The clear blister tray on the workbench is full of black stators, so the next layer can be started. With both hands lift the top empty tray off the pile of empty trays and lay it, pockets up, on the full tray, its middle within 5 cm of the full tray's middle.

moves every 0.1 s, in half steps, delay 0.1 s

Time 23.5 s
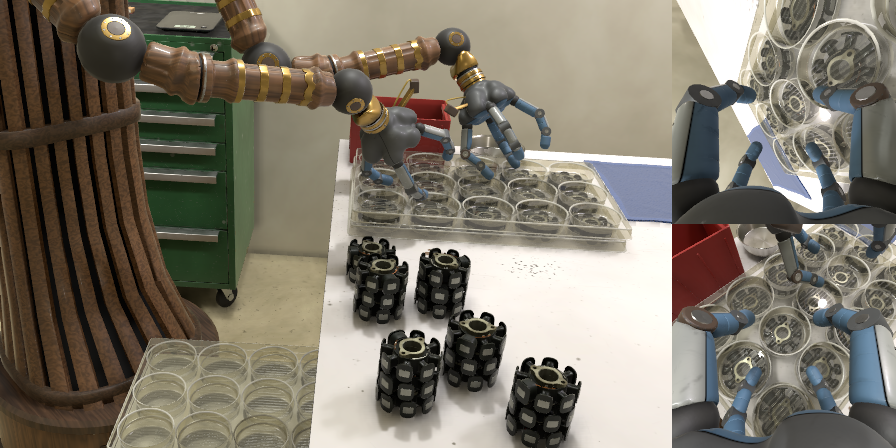C528 R550654615554570547513549413114t500433679i566500679m500567679r432501679e413583554 L605652630550569447416552488113t500567679i565500678m500434679r433499678e468615643

R462426471 L467426533i501500500
R451430462e465488439 L458432542
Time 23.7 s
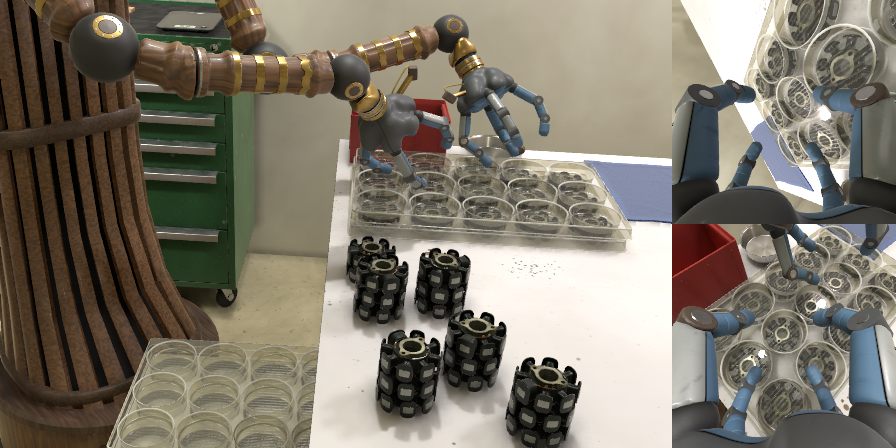C528 R549649613554570547513548413114t500433679i566500679m500567679r433500679e411582549 L604647631550569447416552488113t500567679i566500678m500434679r433499678e468614642

R446440457e461490440 L451440550
R446454455e458496448 L449454552
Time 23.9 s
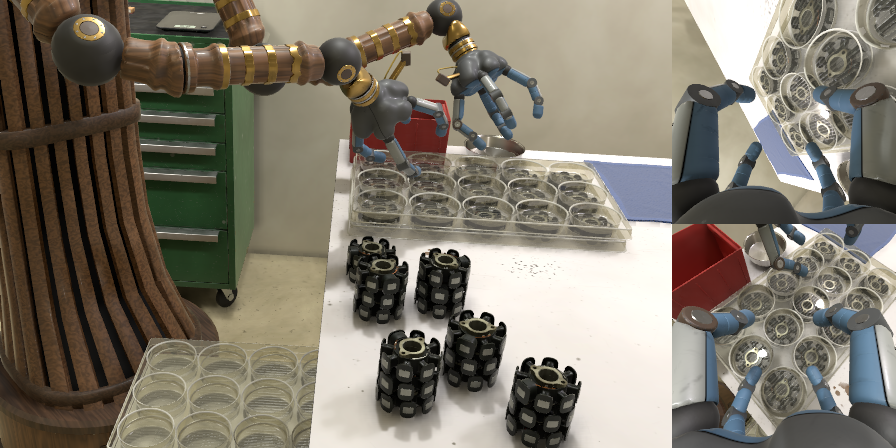C528 R543639608554570547512548413114t500433679i566500679m500567679r433500679e406581541 L598637636550569448416553488114t500567679i566500678m500434679r433499678e466615643

R450466457 L454466548
R459476466 L462478539
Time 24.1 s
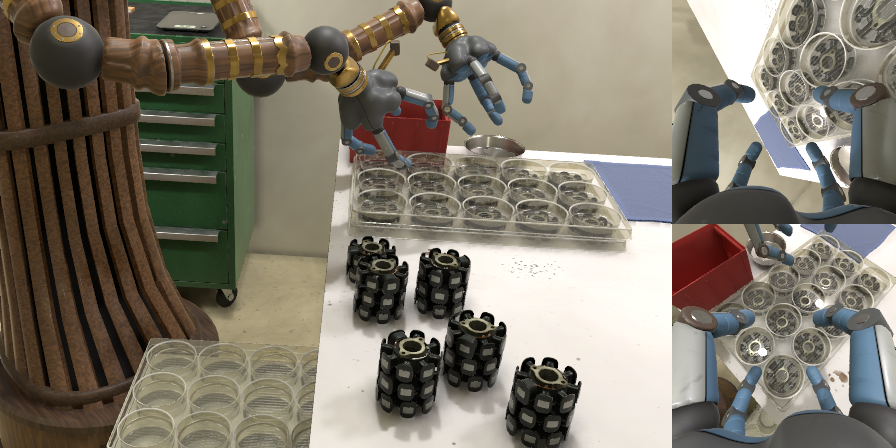C528 R537633603554570546512548413114t500433679i566500679m500567679r433500679e400581535 L593632642550569448416553488114t500567679i566500678m500434679r433499678e465617644

R472484477 L473486528
R485492489 L487492515
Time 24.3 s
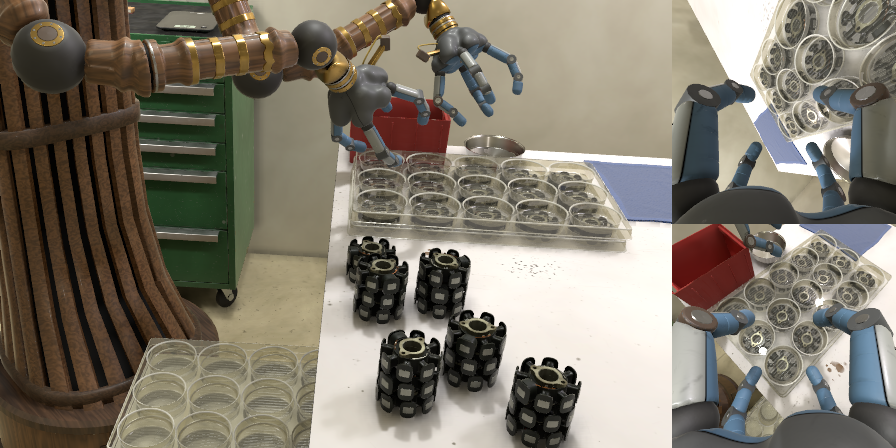C528 R534631600554570547512548413114t500433679i566500679m500567679r433500679e396581531 L590630646550569448416553488114t500567679i566500678m500434679r433499678e463618646

hold
L498498500
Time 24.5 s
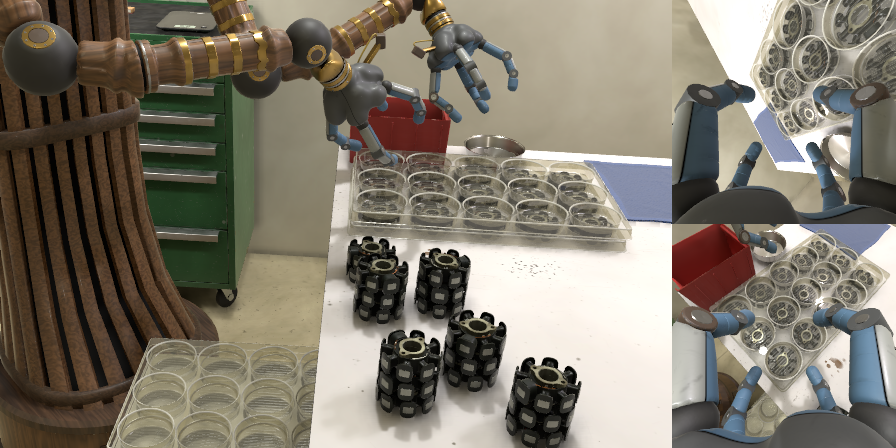C528 R531630598554570547513548413114t500433679i566500679m500567679r433500679e394582530 L587629648550569448416553488114t500567679i566500678m500434679r433499678e463619647

hold
hold
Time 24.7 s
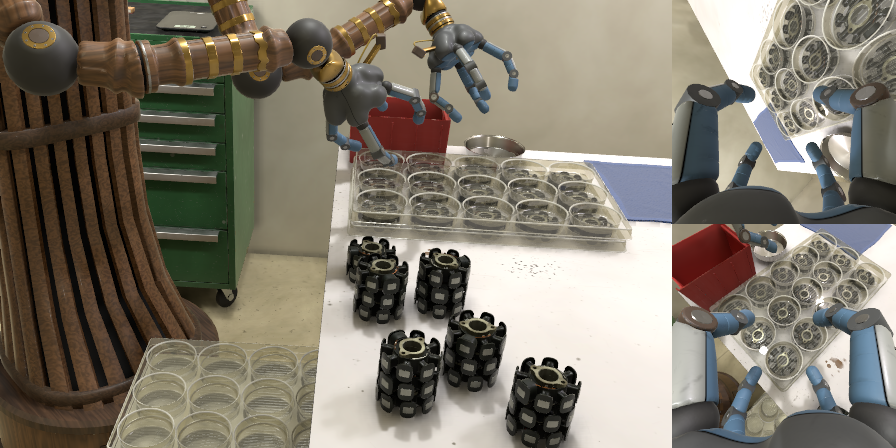C528 R531630598554570547513549413114t500433679i566500679m500567679r433500679e394582530 L587629648550569447416552488114t500567679i566500678m500434679r433499678e463619647

hold
R494498499 L494496499
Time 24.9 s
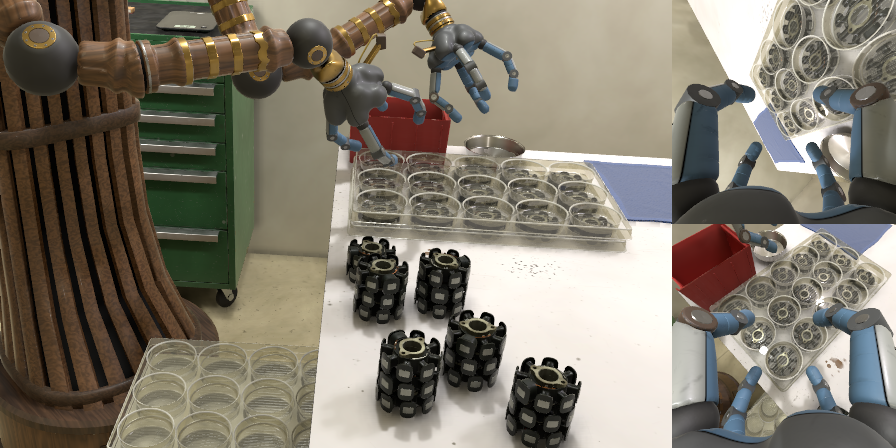C528 R531630598554570547513549414114t500433679i566500679m500567679r433500679e394582530 L587629648550569447416552488114t500567679i566500678m500434679r433499678e463619647

R494498499 L492496499
R494496499
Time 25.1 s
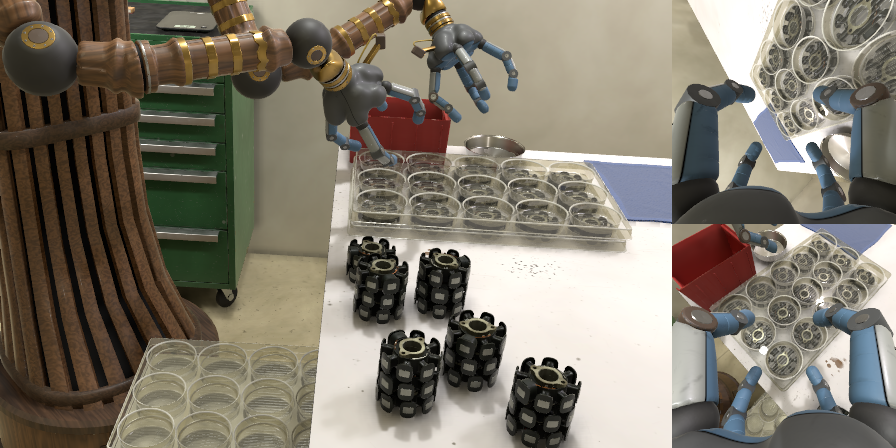C528 R531630597554570547513549413114t500433679i566500679m500567679r433500679e394582530 L587629648550569447416552488114t500567679i566500678m500434679r433499678e463619647

hold
hold
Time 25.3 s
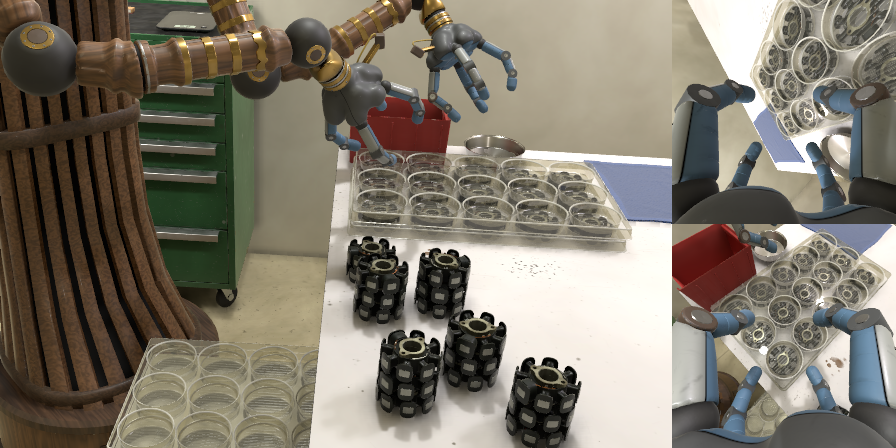C528 R531630597554570547513549414114t500433679i566500679m500567679r433500679e394582530 L587628648550569447416552488114t500567679i566500678m500434679r433499678e462619647

hold
hold
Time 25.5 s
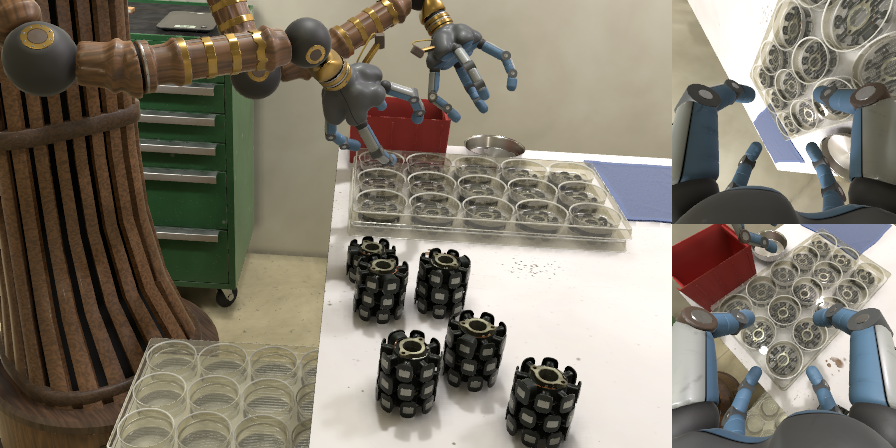C528 R531630597554570547513549413114t500433679i566500679m500567679r433500679e394582530 L587629648550569447416552488114t500567679i566500678m500434679r433499678e462619647

hold
hold
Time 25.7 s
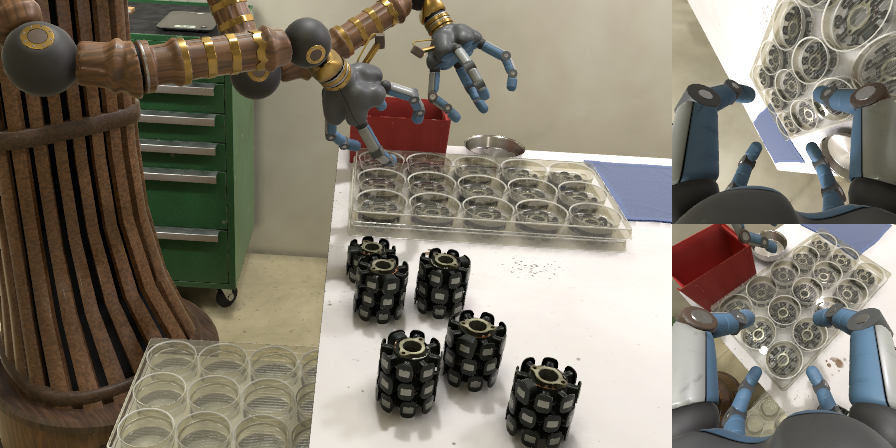C528 R531630597554570547513549414114t500433679i566500679m500567679r433500679e394582530 L587629648550569447416552488114t500567679i566500678m500434679r433499678e462619647

hold
hold
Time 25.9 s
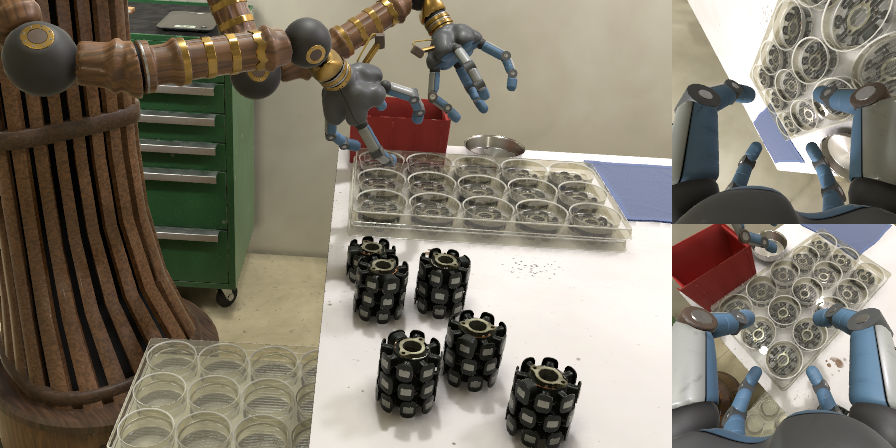C528 R531630597554570547513549414114t500433679i566500679m500567679r433500679e394582530 L587629648550569447416552488114t500567679i566500678m500434679r433499678e462619647

done
